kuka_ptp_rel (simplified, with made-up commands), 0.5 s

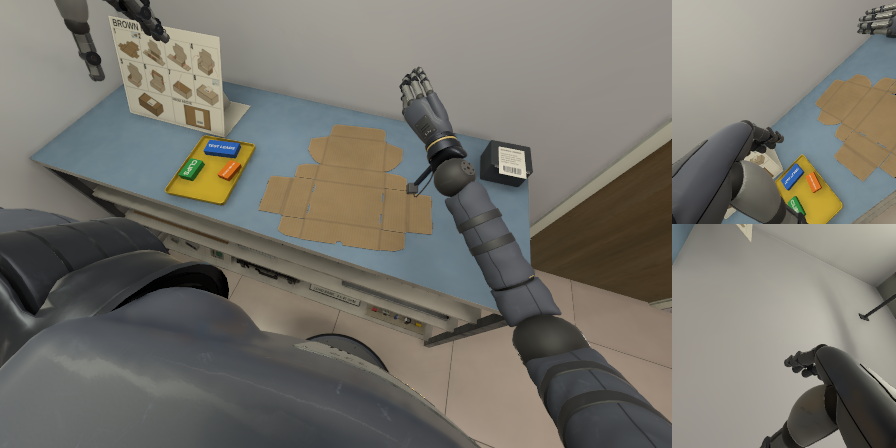R joints 39 7 -49 82 -39 -11 8, 689 84 1089, 99 8 -13, -1 88 47, 96, tips 15 -12 123, 21 106 124, 4 106 125, -13 107 122, -28 104 102. L joints -46 77 93 116 93 -99 14, 346 482 1261, 0 0 -100, -100 0 0, 96, tips 15 12 123, 21 -106 124, 4 -106 125, -13 -107 122, -28 -104 102. Torso joints 771. Base. Head 26 60. Camera 110 30 1465, 45 22 -87, 44 -90 0

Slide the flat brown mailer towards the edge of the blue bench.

R: PTP_REL {A1 -10.81, A2 -1.68, A3 6.00, A4 0.36, A5 9.01, A6 -15.18, A7 24.39}
L: PTP_REL {A1 0.04, A2 0.11, A3 0.08, A4 -0.12, A5 0.04, A6 -0.11, A7 -0.01}
SET_torso({t1 -0.9})
